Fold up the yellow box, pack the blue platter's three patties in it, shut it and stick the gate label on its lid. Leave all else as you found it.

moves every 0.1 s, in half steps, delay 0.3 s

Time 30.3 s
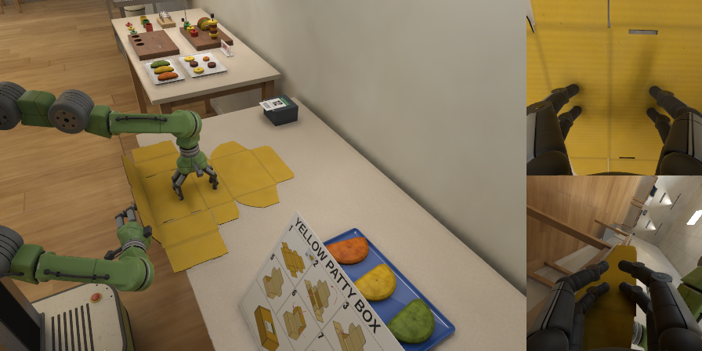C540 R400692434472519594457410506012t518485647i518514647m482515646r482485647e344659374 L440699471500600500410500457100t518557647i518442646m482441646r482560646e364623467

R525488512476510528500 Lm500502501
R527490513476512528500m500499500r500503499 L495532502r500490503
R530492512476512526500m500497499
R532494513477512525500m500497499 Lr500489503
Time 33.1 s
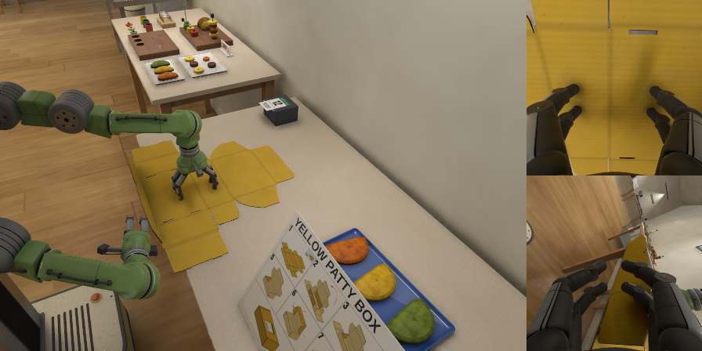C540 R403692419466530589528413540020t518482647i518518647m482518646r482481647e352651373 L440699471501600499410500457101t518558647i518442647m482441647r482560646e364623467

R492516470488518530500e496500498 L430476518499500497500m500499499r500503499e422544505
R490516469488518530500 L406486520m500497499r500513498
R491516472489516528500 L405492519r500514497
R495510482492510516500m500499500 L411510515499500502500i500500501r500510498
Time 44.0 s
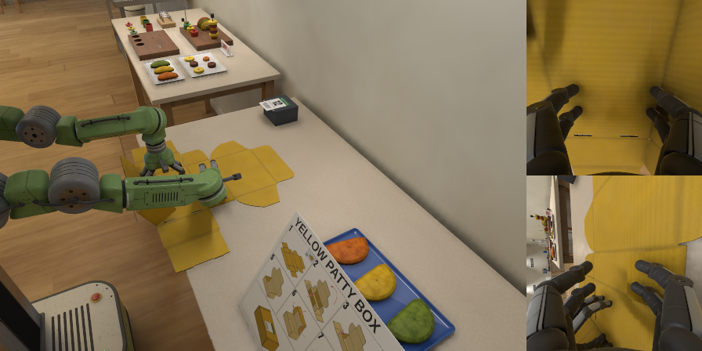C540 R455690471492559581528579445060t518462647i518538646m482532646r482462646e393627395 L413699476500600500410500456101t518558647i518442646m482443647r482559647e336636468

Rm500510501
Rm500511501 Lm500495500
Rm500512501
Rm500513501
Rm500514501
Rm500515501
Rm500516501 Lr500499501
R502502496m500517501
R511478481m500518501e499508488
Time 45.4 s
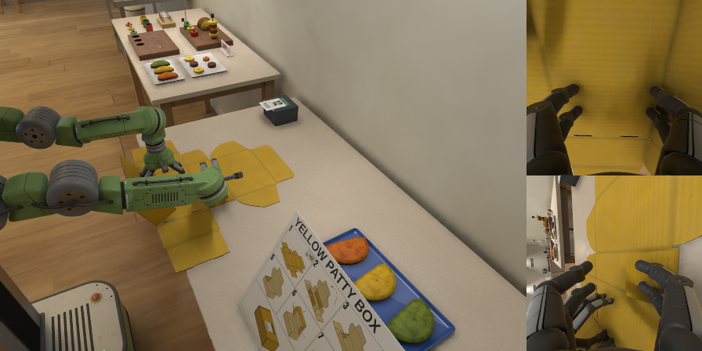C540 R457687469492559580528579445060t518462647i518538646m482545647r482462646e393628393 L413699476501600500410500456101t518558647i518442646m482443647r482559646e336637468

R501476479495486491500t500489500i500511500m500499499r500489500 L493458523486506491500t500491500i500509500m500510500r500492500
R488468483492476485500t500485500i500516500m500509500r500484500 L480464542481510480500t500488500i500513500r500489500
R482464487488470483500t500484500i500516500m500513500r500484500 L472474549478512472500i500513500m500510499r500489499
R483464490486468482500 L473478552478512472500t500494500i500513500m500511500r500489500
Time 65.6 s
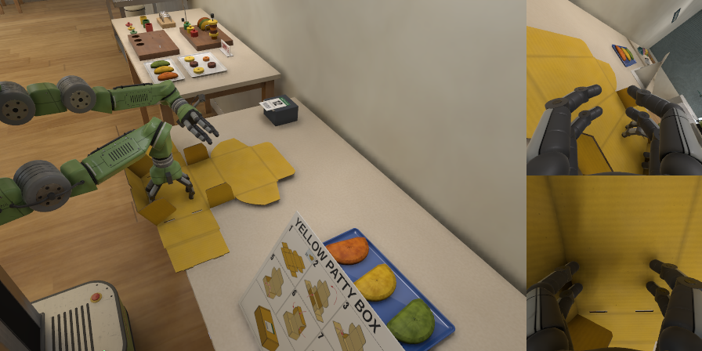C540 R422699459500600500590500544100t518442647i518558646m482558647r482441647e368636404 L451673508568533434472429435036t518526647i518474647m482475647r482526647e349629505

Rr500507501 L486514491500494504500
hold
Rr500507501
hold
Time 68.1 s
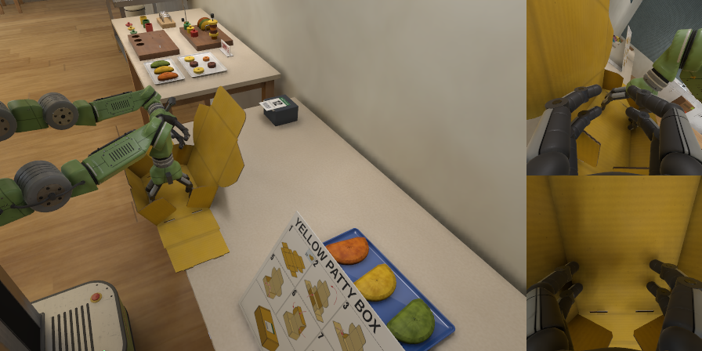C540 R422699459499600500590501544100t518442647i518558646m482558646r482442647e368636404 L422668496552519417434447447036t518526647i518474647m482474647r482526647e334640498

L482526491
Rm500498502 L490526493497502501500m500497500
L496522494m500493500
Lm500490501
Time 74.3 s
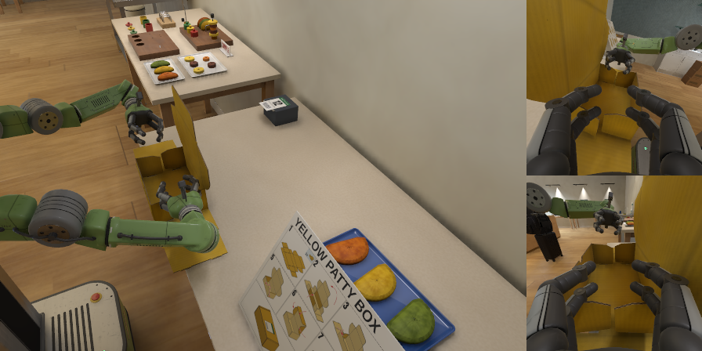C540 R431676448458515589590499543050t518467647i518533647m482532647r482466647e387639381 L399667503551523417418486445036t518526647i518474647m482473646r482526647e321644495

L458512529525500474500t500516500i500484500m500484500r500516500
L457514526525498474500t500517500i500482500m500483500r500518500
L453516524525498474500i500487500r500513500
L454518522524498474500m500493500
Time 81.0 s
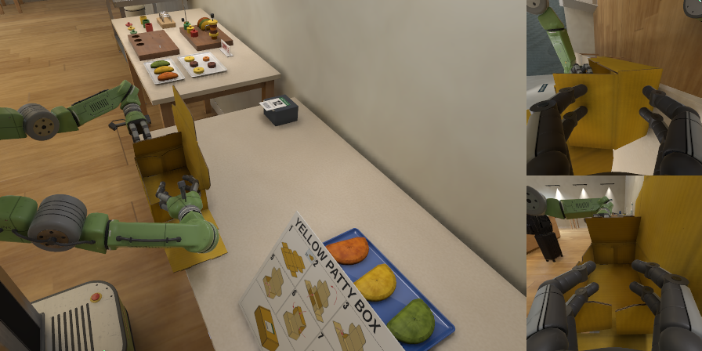C540 R431676447458515589590500543050t518467647i518533647m482531647r482468647e385642381 L397677495539546420480589541079t518548647i518453646m482450647r482548647e320645490

Rm500507500 L512526484534502516500t500498500i500502500m500503500r500498500
Rm500507500 L510528487534502516500t500497500i500507500m500506500r500494500
Rm500508500r500497500 L509530491536502517500t500491499i500515499m500514499r500486499
L508530493536502517500t500495500i500509500m500508500r500492500
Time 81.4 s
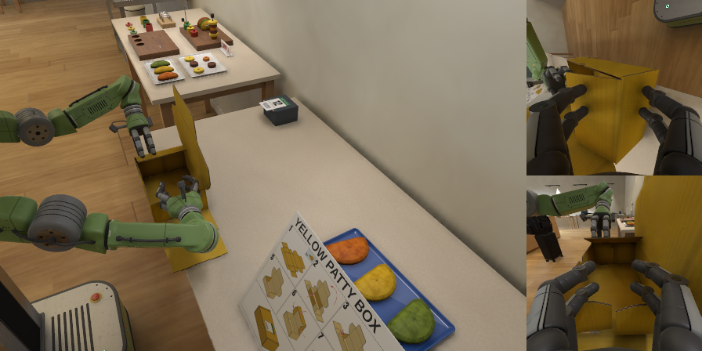C540 R431676447458515589591500543050t518467647i518533647m482532647r482468647e385642381 L399681490532568434470574561079t518547647i518453646m482452647r482547647e320646484

L504530495534500516500t500494500i500509500m500509500r500492500
L503528499533500518500m500505500r500496500
Rm500505501 L502524501532500517500t500498500
Rm500504501r500498500 L503518504531500515500t500493499i500510499m500509499r500492499
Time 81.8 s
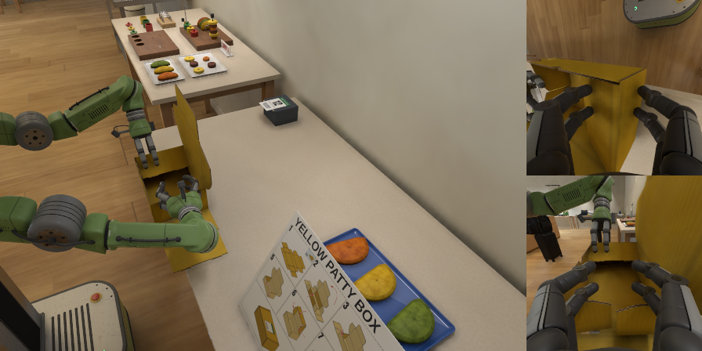C540 R431676448458515590591499542050t518467647i518533647m482535646r482467647e385642381 L400686489522585453464552577063t518540646i518462646m482461646r482538646e322647479

L502516505529500514500t500493499
Rm500502500 L501512507527500513500t500493499i500509499m500508499r500493499
L499510506523500511500t500494499i500509499m500508499r500493499
Rm500502500 L499508506520500509500t500494499i500509499m500509499r500493499
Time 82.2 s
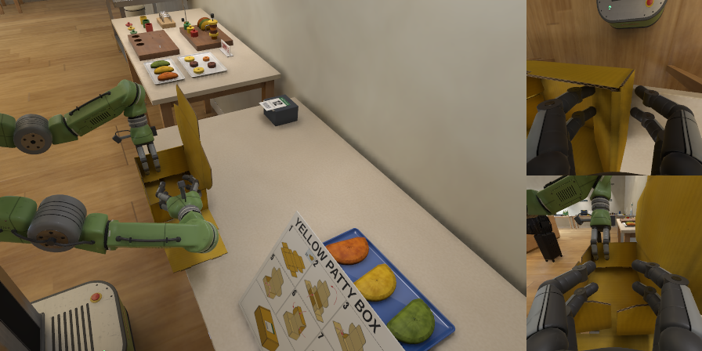C540 R431676448458515590591499542050t518467647i518533647m482536647r482467647e385643381 L399690489513595471460532586056t518537646i518465646m482465646r482533646e323647476

Rm500502500 L500504509520500509500t500493500i500510499m500509499r500492499
Rm500502500r500499500 L499502511518500509500t500493499i500511498m500510498r500491498
Rm500502500 L500498509516500508500t500492499i500511498m500510498r500491498
Rm500502500 L499496506507500503500t500492499i500513497m500512498r500490498
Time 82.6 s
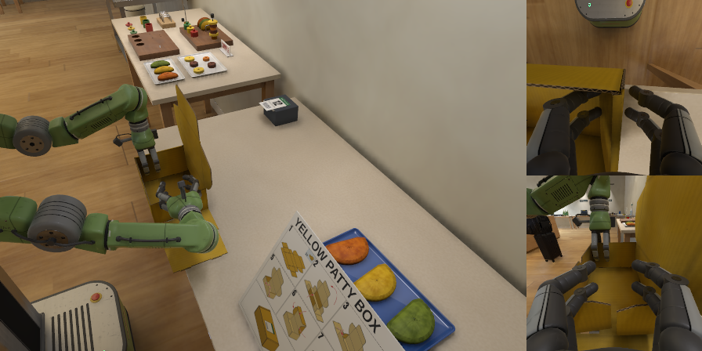C540 R431676447458515590591499542050t518467647i518533647m482534647r482466646e385643381 L398692491505599490458511590036t518527645i518476645m482475645r482523645e325647474

L500496504498500499500t500492499i500513497m500512498r500491498
L500498504492500498500t500492498i500513496m500512497r500490497
L503496504490500498500t500492498i500513496m500512496r500490497
Lt500492498i500513495m500512495r500488496
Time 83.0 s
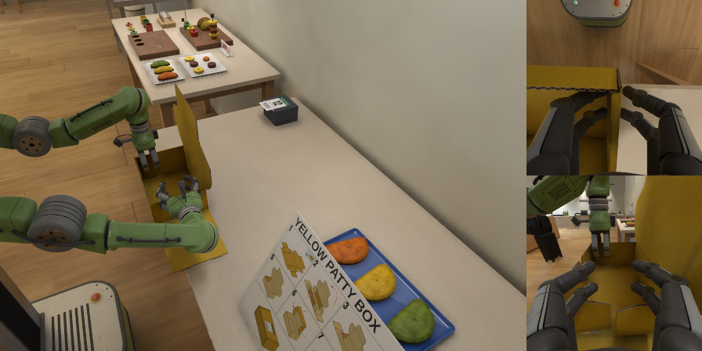C540 R431676447458515590591500542050t518467647i518533647m482533647r482466646e385643381 L398692492501600499457501590019t518519644i518483644m482483644r482514643e326647472

Rr500500501 Lt500493498i500514494m500513495r500487495
Li500516493m500515494r500486494
Lt500493497i500517492m500516493r500485493
R491524500t500503500i500497500m500499500r500503500 L504500502499500497500t500492497r500484493
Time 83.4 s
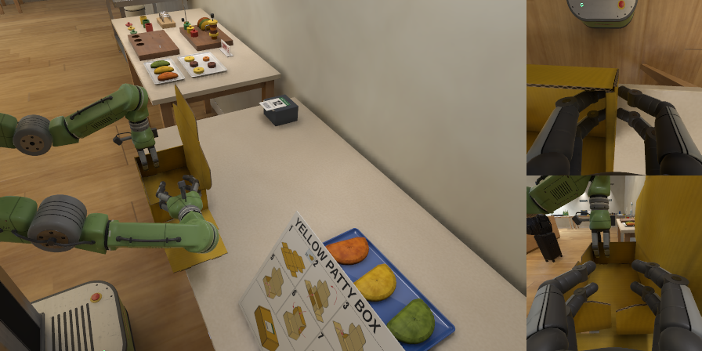C540 R431676447458515590591500542050t518467647i518533647m482533647r482466646e385642381 L398691493502600494457506590005t518511643i518490643m482489643r482510643e326646473

R491498500t500509500i500491500m500492500r500509500 L501500503493502492500t500491496i500518491m500517491r500483492
R490470506t500512500i500488500m500488500r500513500 L500500504485502486500
R486456540504504502500t500512500i500488500m500488500r500513500 L497500505482502482500t500494497i500514493m500513494r500487494
R476462575503508499500t500512500i500488500m500488500r500513500 L492498503483502481500t500496498i500511495m500511495r500490496
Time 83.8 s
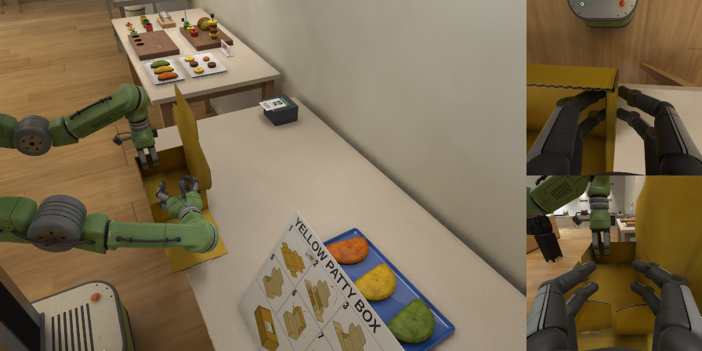C540 R430676447458515589591500543048t518468647i518532647m482532647r482468647e385642381 L398691493504600493457508590004t518510643i518490644m482490644r482510643e325647473

R467478593t500511500i500488500m500488500r500512500 L490500502483502479500t500498499i500509496m500509496r500492497
R466488595503504499500t500504499i500494498m500494498r500506498 L492500503483502479500t500499500i500508497m500508497r500493498
R465496596t500502500i500498500m500498500r500503500 L494502504483502481500i500507497m500507496r500494498
R467500597i500499500m500499500r500501500 L496502503482502482500t500500501m500507496r500495498
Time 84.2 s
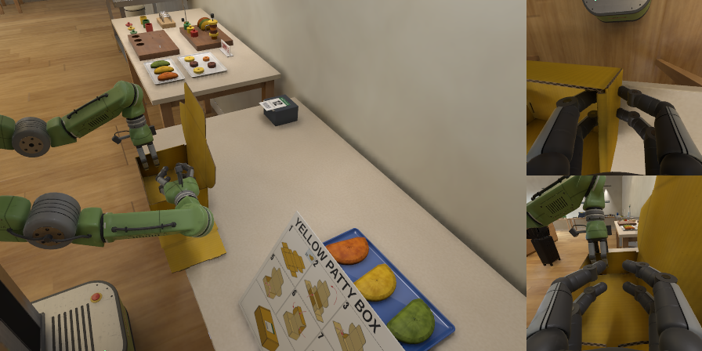C540 R428670456460514590591501540022t518481647i518520647m482520647r482481647e379643383 L398691493514597482460522589005t518510643i518490644m482489644r482510643e321649474

R468500595t500504499i500495499m500495499r500506498 L497502501488502488500i500507497m500507496
R464504594t500502500i500498500m500499500r500502500 Lr500496499
R461510592t500502499i500498499m500498499r500503499 Li500506497r500497499
R463514587t500504499i500495498m500495498r500506498 L498500499500500500500m500507497
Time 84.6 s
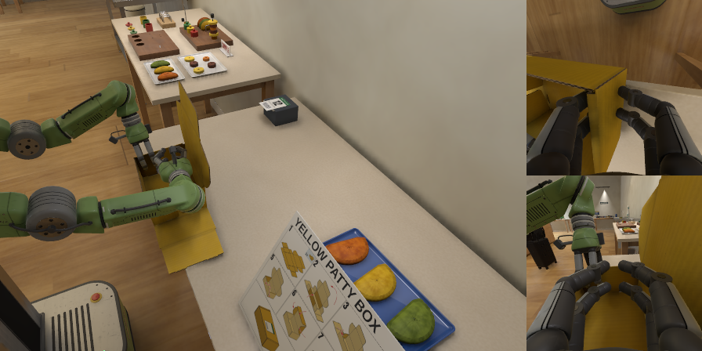C540 R421668479461513591592501539010t518487647i518513647m482514647r482487647e376644390 L397691494528591469466539585007t518512644i518489644m482488645r482510643e316651475

R476520555t500500501i500499500m500500501r500501500 Lt500499500i500506498
R491524520t500503499i500496499m500496499r500504499
R498526499t500498501i500502502m500502502r500496502 L499502497
R497526496 L499504497m500506497
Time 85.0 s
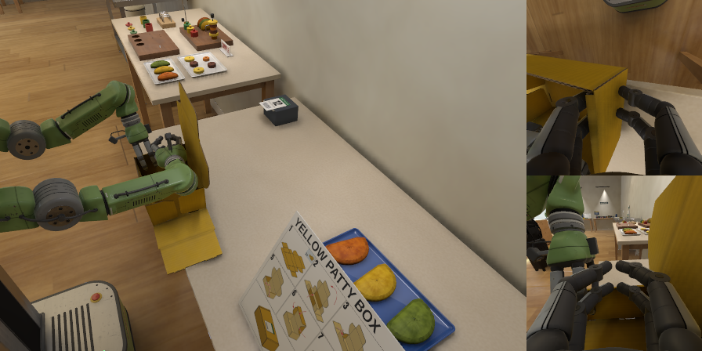C540 R414670496461513591592501539004t518490646i518510645m482511645r482491646e375645398 L397691494528591468467540585008t518512644i518489644m482487645r482510643e315652475

R495530496498500499500m500501501r500496502 L499506497i500505498
R495536497r500495501 Lt500499500i500504498m500504498r500496499
R494538499m500502501r500495502 Li500501500m500501500r500499500
R494538499r500495502 Lt500501500i500499500m500499500r500501500
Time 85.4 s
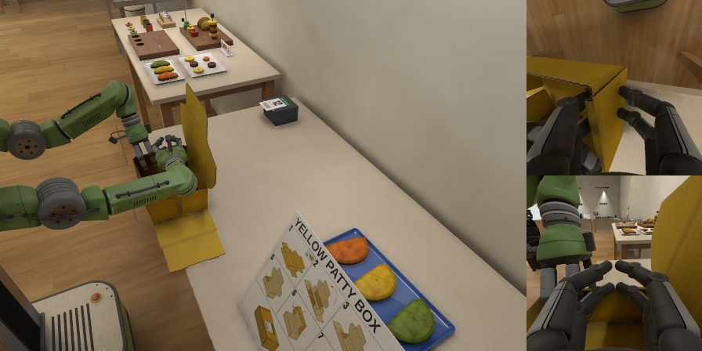C540 R414673499462512592592500539003t518490646i518509646m482509646r482493645e376645399 L397691494528591469467540585008t518513644i518489645m482488645r482512644e315652475

R492540498r500495503 L501506498i500499500m500499500
R492542498m500504502r500494503 Lt500502500i500498500m500498500r500502500
hold
R491542500m500505502 Lt500501500r500501500
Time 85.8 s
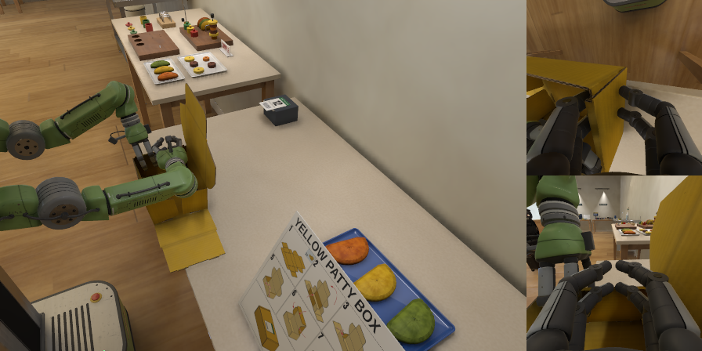C540 R414673498462512592592498538004t518489647i518510647m482508646r482491645e377645400 L397692494529591469467540585010t518513644i518488645m482487645r482513644e316652475

Rr500493503 Lt500501500
hold
Rm500506502
Rr500493503
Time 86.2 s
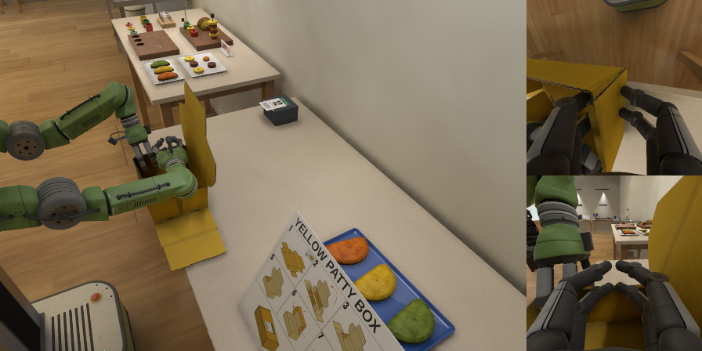C540 R414673498462511592592499538004t518489647i518510647m482509646r482491646e377645400 L397692493529591469467540585013t518515645i518487645m482486645r482515644e315652475

Rr500492504 Lr500499500
R492532498 L501494503
R491502496m500507503 L499456502499498502500t500499500
R493474486495500497500r500491504 L497416501496494503500
R507466452498502490500m500505502r500490503 L500396500495488506500
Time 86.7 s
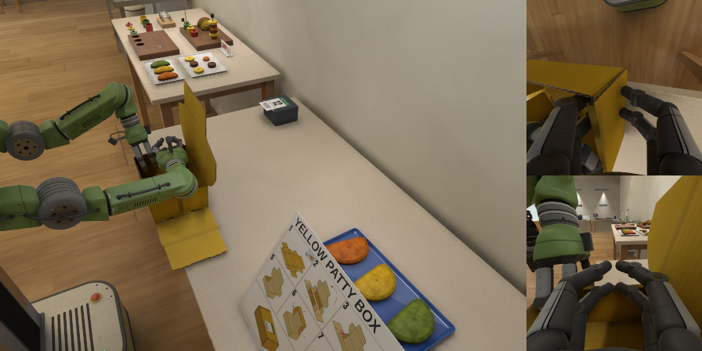C540 R414674498462511592592499538004t518489647i518510647m482509646r482491646e377645400 L397692493529591469467540585014t518516645i518487645m482486645r482515644e315652475

R521468415501502483500m500498499r500499500 L502398496491482509500t500500501i500497500m500498500
R526482395502502481500m500496498r500505498 L505422489490474513500t500502501i500496501m500496501r500502501
R528488394503502479500r500506497e489496457 L513452486489470515500t500503501i500495501m500496501r500504502e511474505
R532492396503504479500m500497499 L522474486486470515500t500503501i500496501m500496501
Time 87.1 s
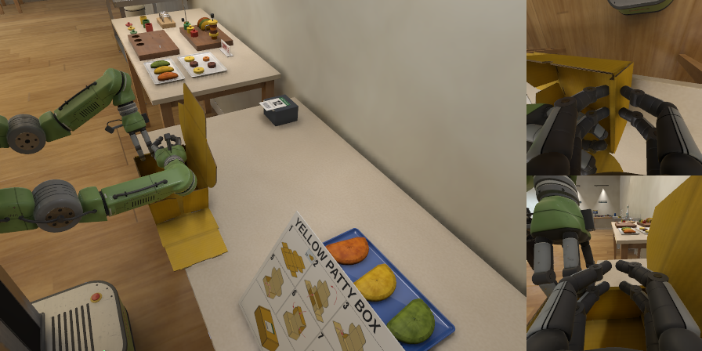C540 R415670495463515592593498538004t518489647i518510647m482515649r482484649e373646396 L397678494528591468462541583013t518515645i518487645m482486645r482515644e317645476

R533492398504504478500 L526484488486470515500t500503501i500497501r500503501
R530492399502504477500r500501500 L523492484486470515500r500502501
R528488398503504475500t500497500i500504500m500503500r500497500 L519496483487470514500
R526490395502504472500t500491500i500510500m500509500r500491500 L516498481489468515500
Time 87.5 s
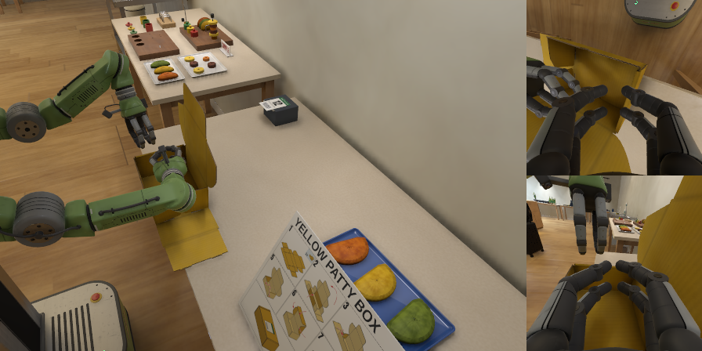C540 R421667472468518593592484535005t518489647i518510647m482512647r482489647e369646386 L400666491526590466442543569020t518518646i518482646m482482646r482518646e321637478

R526492395502504472500t500486500i500515500m500514500r500486500 L517500479489468515500r500501500
R524498394503504470500t500483500i500518500m500517500r500483500 L518502480487470514500
R521506395504504469500t500482500i500519500m500519500r500481500 L519506483487470514500
R514516396503504466500t500482500i500519500m500519500r500481500 L518508482487470514500
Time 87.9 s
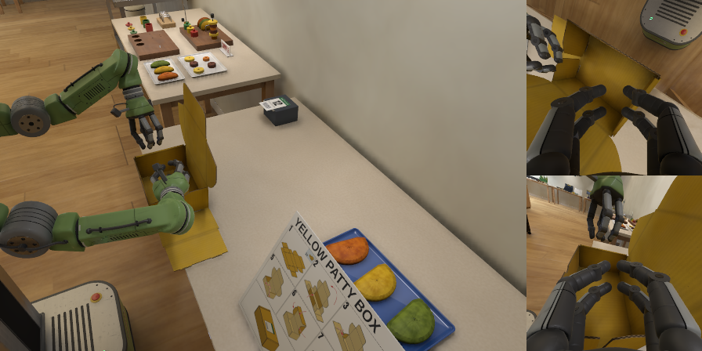C540 R427666454474521594590469531008t518488647i518512647m482512647r482488647e367646379 L404665489524590463426541553023t518520646i518481647m482481646r482519647e325633478

R505526396503506466500t500482500i500519500m500519500r500481500 L517508484487470514500
R492534396503506466500m500514500r500486500 L516510485487468514500
R481538400504506464500 L516512485487468514500
R469542406504506464500 L514516485487470514500
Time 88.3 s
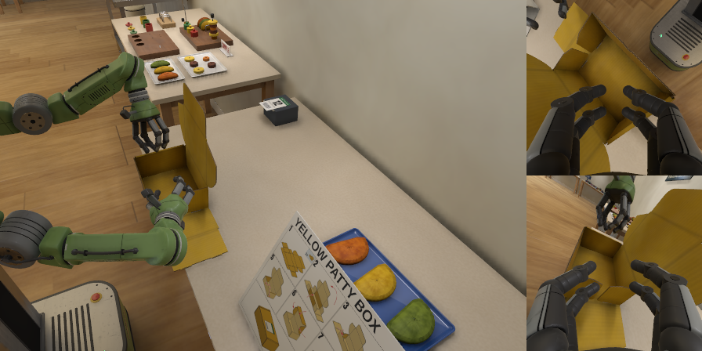C540 R432666431483524596582449527048t518467647i518532647m482531647r482469647e365647373 L409666484522589460412536530023t518520646i518481647m482481646r482520647e328631478

R460544412503506461500 L515520487489470515500
R452548420503506461500 L513524491489470515500
R448556427504506464500 L512528493487468514500
R453566436504506464500 L514532493487468514500
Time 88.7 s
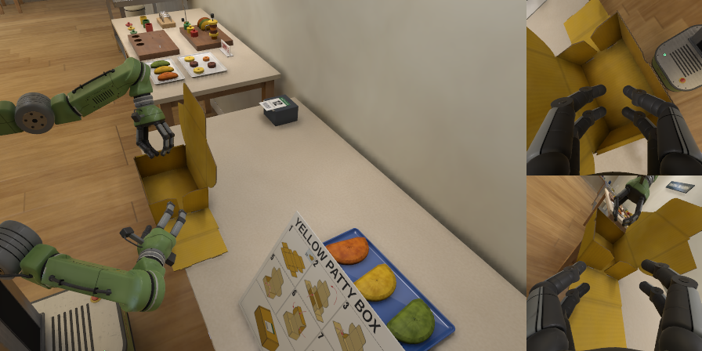C540 R429675408496524597565427521079t518452647i518547647m482547647r482453647e359650369 L413669480522587456404526503023t518520646i518481647m482481646r482520647e330631478

R460576445504506464500 L513540495487470514500
R470586457502506463500 L512550494487470514500
R481594469502506463500 L512562494489470515500
R495602487503506466500 L509582495490476511500
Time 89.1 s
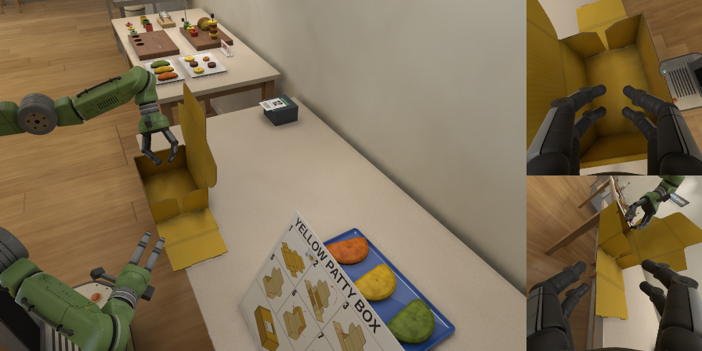C540 R420686392507521598544412516079t518452647i518547647m482548647r482452647e351654368 L417675478523585453403514478023t518520646i518481647m482481646r482520647e331631478

R511602501501506470500 L505590498492482507500
R529594518499506473500 L503566499496490503500
R545578535500506478500 L498536499
R562552552499504484500 L496522500m500499501
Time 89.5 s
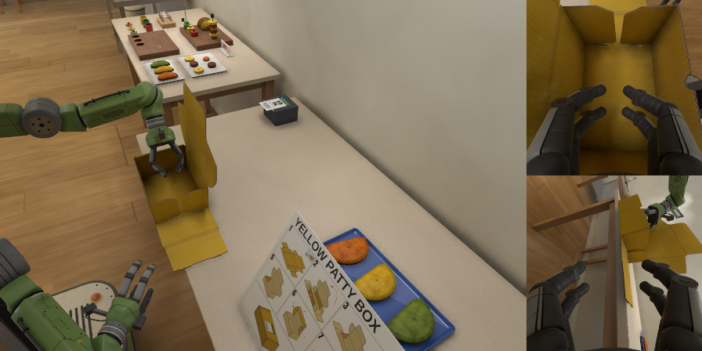C540 R417706385516514598520403511079t518452647i518547647m482548647r482452647e351661365 L419688477524583450409502458023t518520646i518481647m482481646r482520647e333636479

R566528556498502490500 L496528500
R544512538 L496528500r500499501
R519504516496502500500 Lr500498501
Lm500497502r500497502
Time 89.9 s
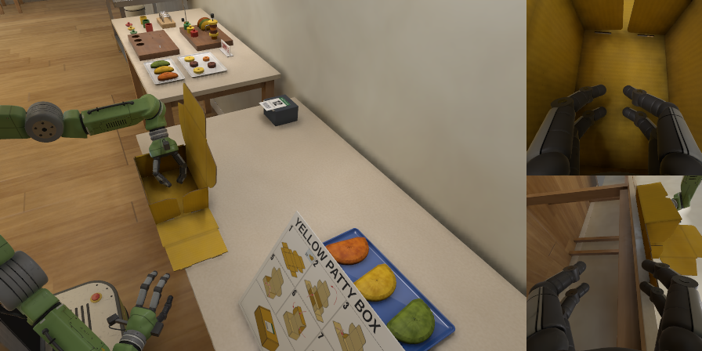C540 R426722392521509597504400508079t518452647i518547647m482548647r482452647e363664360 L420696477526583450411500454023t518520646i518481647m482481646r482521646e333639479

R501500503 Lr500496502
R501492503498498499500 Lm500496502
R502460501496484500500 Lm500496502r500496502
R504430502494470499500 Lr500496502
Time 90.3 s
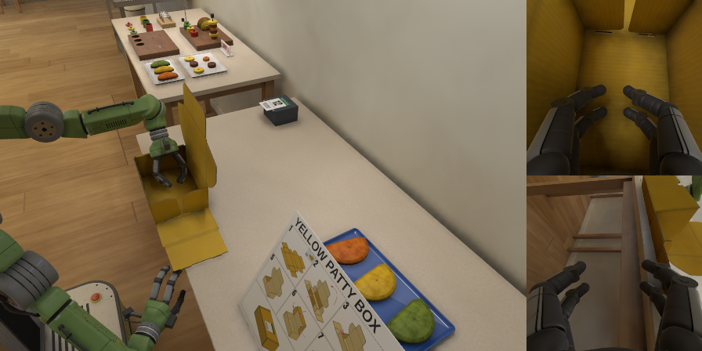C540 R431723396522510597502401510079t518452647i518547647m482548647r482452647e368664360 L421696477526583451411500454023t518520646i518481647m482482645r482522645e334638479

R501426507490464498500 Lm500496502
R499436515486464496500 Lr500496502
R500442518487464494500 Lm500496502r500496502
R499442521487464494500 Lm500495502
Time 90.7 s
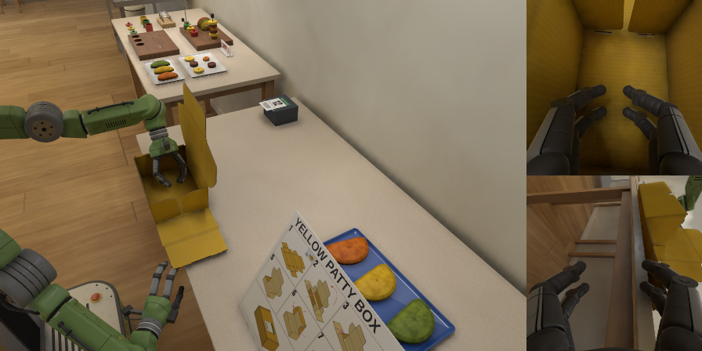C540 R431716396512513598501401513079t518452647i518547647m482548647r482452647e367662361 L420696477526583451411500454023t518520646i518481647m482481646r482521646e334638479

R498444528485464495500m500501499 Lr500496501
R494446537481466493500 Lm500495502
R494446541481468493500 Lr500495501
R496448547481468493500m500502500
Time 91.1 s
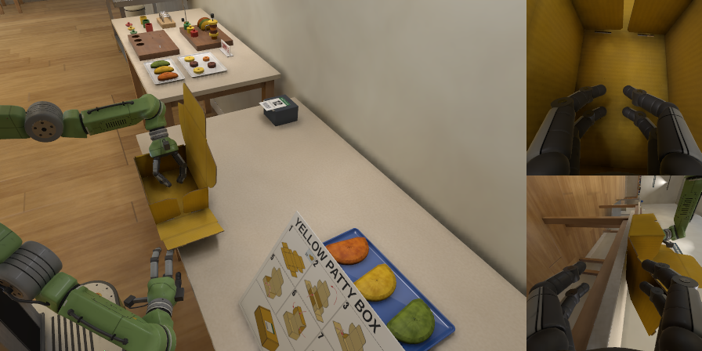C540 R430703399487523597492403522079t518452647i518547647m482547647r482452647e372658363 L420696477525583451411500454023t518520646i518481647m482481646r482521647e334638479

R500450555484470488500 Lm500494502
R504454566487472485500
R511460578494478495500m500502500
R513468584497490505500 L496530500
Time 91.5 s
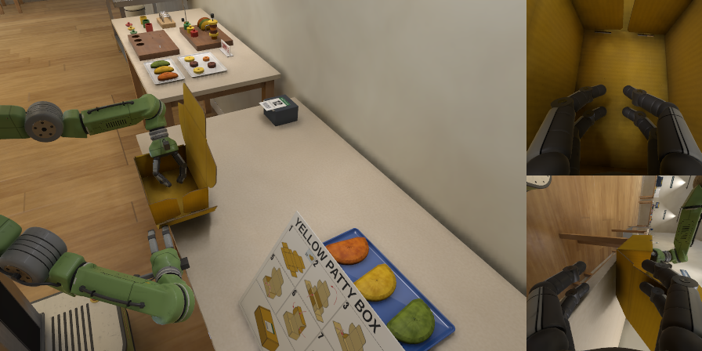C540 R427692406467537587481407532079t518452647i518547647m482547646r482452647e375651367 L420696477525583451411500454023t518520646i518481647m482481646r482521647e334638479

R504480575502508514500
R492486563502522519500m500503500 Lm500494502
R484476552501522512500
R483466545496514503500 Lm500493502
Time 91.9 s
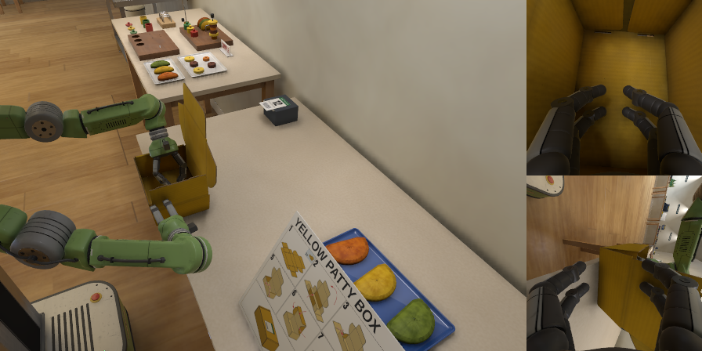C540 R428683421456544578472410534079t518452647i518547647m482547646r482452647e380646374 L420696477525583451411500454023t518520646i518481647m482481646r482521647e334638479

R480480546486506496500m500501501
R482498547476502491500i500499500m500498500r500501500 Lr500495501
R486508538469500485500t500501500i500501500m500497500
R492514527466500484500i500502500
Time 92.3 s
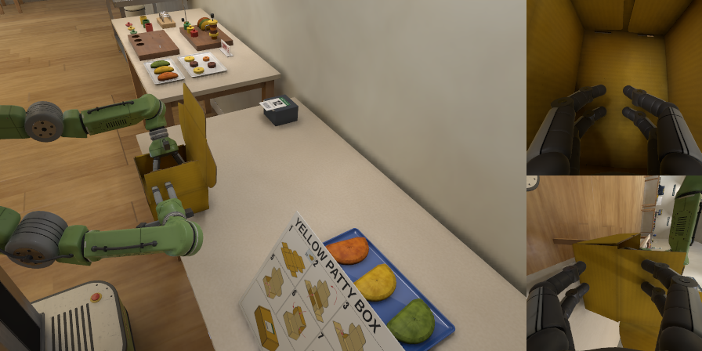C540 R426678433463541583483409537078t518452647i518546647m482550646r482452647e373650376 L420696477525583451411500454023t518520646i518481647m482481646r482521647e334638479

R494522522465500486500 Lm500493502
R495526520465498486500t500502500i500499500m500497500r500502500
R497528516463498485500t500504500i500492500m500493500r500507500 Lr500495501
R500530513464498483500t500509499i500483499m500485499r500515499 Lm500492503
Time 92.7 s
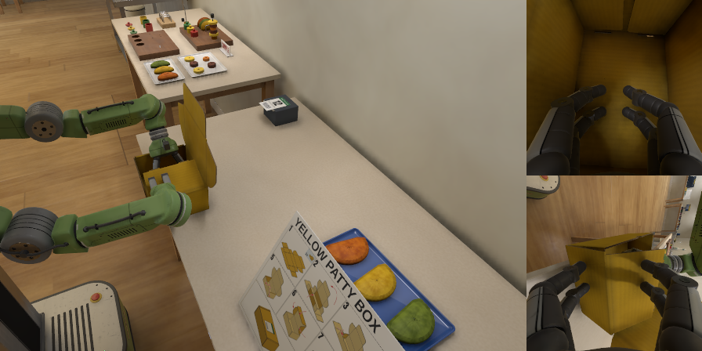C540 R422679439468560573475420555077t518453647i518546647m482548646r482453647e368650380 L420696477525583451411500454023t518520646i518481647m482481646r482520647e334638479

R499530511464500483500t500504500i500491500m500492500r500508500
R501528507465500486500t500507499i500489499m500490499r500509499
R503524504467500486500m500494500
R504522502467500485500t500507499i500491499m500492499r500508499
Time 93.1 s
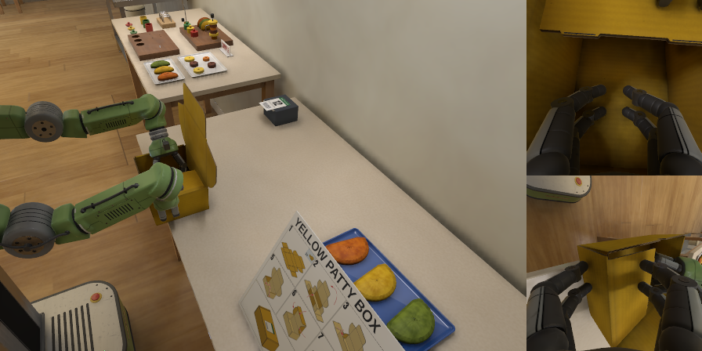C540 R421685442475580555467440573069t518457647i518542646m482542646r482459647e366650384 L420696477525583450411500454023t518520646i518481647m482480646r482520647e334638479

R504518500469500485500t500504500m500494500 Lm500492502
R505516498472500489500t500506500i500492500m500492500r500507500 Lr500495500
R506514496474500490500t500506500i500492500m500493500r500506500
R506510496476500491500t500506500i500492500m500493500r500506500
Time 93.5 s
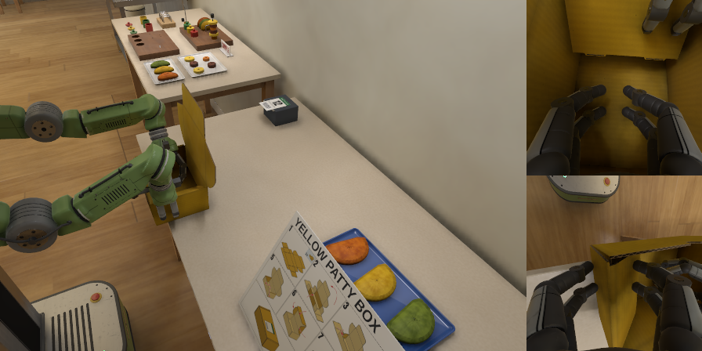C540 R422689442485593533461463585053t518464646i518533645m482534646r482467646e365650387 L420696477526583451411500454023t518520646i518481647m482480647r482520647e334638479

R506506496478500490500t500506499i500492499m500492499r500506499
R507504494480500491500t500507499i500491498m500491498r500508498
R508502493482500491500t500507499i500489498m500490498r500509498
R508500493485500495500t500507499i500489498m500489498r500509498 Lm500491502
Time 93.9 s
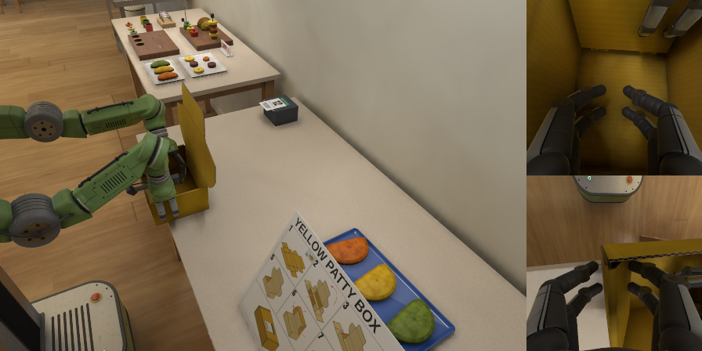C540 R422692440493599515459483590039t518471646i518526645m482527646r482475645e364649391 L420696477526583450411500454023t518520646i518481647m482480646r482520647e334638479

R507498494t500507499i500487497m500488497r500508498
R506498496502500501500t500506498i500486496m500487496r500507498
R504498495507500503500t500505498i500485495m500486495r500507498 Lm500491503
R504496495509500504500t500504499i500484495m500485495r500509498
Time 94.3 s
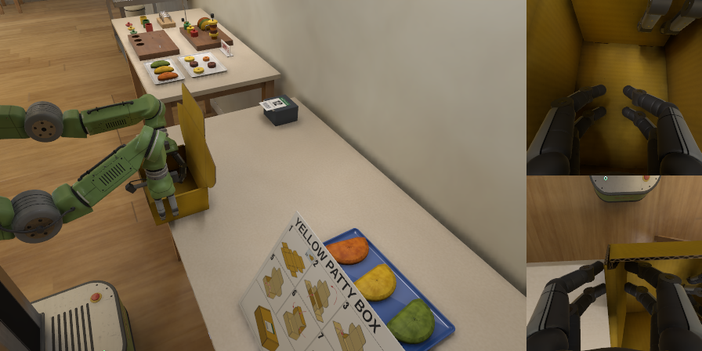C540 R423692439499600503458497591026t518479645i518522645m482522645r482484643e364649393 L420696477526583450411500454023t518520646i518481647m482480646r482520647e334638479

Rt500504499i500483494m500484494r500510497
R506498496t500504499i500482494m500483494r500511496
Rt500505498i500481492m500482493r500512494
Rt500506498i500480492m500481493r500513494
